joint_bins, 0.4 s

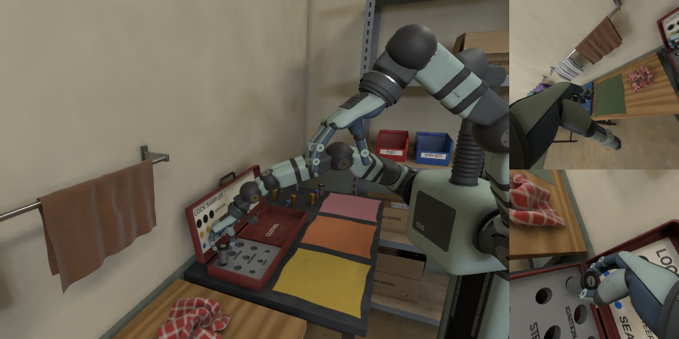R joints 119 -10 -15 56 -14 -26 19, 713 -172 89, -1 0 -100, 100 -4 -1, 27, tips 13 17 104, 20 57 105, 6 57 105, -8 36 47. L joints 158 1 23 40 74 -69 -61, 520 213 472, 0 0 -100, -100 0 0, 81, tips 13 10 103, 18 -89 104, 3 -89 105, -11 -90 102. Torso joints 599. Base. Camera 734 672 616, -14 -94 -30, -99 16 -2

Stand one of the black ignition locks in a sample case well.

120 129 127 114 130 119 127 38 128 128 128 128 128 128 128 128 128 128 128 128 128 128 128 128 128 128 128 255 128 128 128 128 128 128 128 128 128 128 128 128 128 128 128 128
